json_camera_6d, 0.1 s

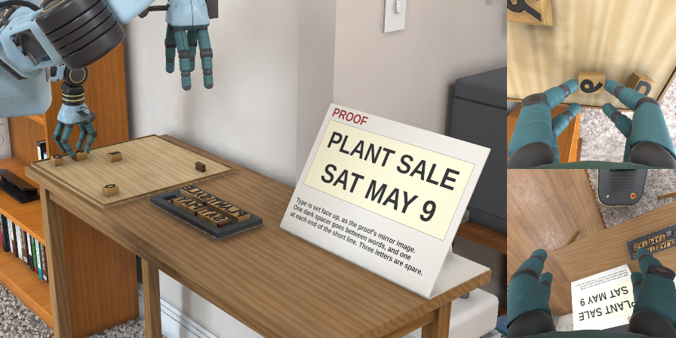R -111 -165 1362, 0 94 34, -30 -32 90, 112, tips 19 -66 131, 19 66 131, -19 66 131, -19 -66 131. L -495 -57 2210, -5 92 39, -70 25 -67, 32, tips 18 24 131, 19 -24 132, -19 -23 131, -19 24 131. Base. Camera 736, 0 -94 -34
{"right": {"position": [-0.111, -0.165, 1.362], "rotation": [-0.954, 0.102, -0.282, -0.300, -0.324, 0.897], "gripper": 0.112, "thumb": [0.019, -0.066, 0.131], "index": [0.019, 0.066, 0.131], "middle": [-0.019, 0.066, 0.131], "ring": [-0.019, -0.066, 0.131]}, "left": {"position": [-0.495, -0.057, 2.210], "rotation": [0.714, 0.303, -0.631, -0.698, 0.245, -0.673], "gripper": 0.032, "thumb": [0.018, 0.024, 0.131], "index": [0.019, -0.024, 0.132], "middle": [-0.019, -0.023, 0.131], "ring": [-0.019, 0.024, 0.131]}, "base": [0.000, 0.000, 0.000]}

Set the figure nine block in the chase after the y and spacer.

{"right": {"position": [-0.111, -0.165, 1.362], "rotation": [-0.954, 0.102, -0.282, -0.300, -0.324, 0.897], "gripper": 0.112, "thumb": [0.019, -0.066, 0.131], "index": [0.019, 0.066, 0.131], "middle": [-0.019, 0.066, 0.131], "ring": [-0.019, -0.066, 0.131]}, "left": {"position": [-0.495, -0.057, 2.210], "rotation": [0.714, 0.303, -0.631, -0.698, 0.245, -0.673], "gripper": 0.015, "thumb": [0.018, 0.017, 0.129], "index": [0.019, -0.012, 0.128], "middle": [-0.019, -0.013, 0.128], "ring": [-0.019, 0.015, 0.128]}, "base": [0.000, 0.000, 0.000]}
